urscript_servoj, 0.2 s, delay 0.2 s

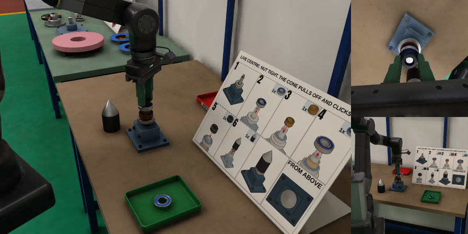R joints 22 23 88 0 69 53, 444 -229 139, 0 0 -100, -97 -25 0, 29. Torso joints 391. Base. Camera -135 -875 595, 63 58 -51, 68 -74 0
servoj([0.3910, 0.4008, 1.5323, 0.0017, 1.2073, 0.9289])
rq_move(189)
set_torso([0.391])
set_base([0.000, 0.000, 0.0000])

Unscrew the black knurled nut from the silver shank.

servoj([0.3903, 0.4015, 1.5302, 0.0007, 1.2110, 0.0247])
rq_move(254)
set_base([0.000, 0.000, -0.0006])
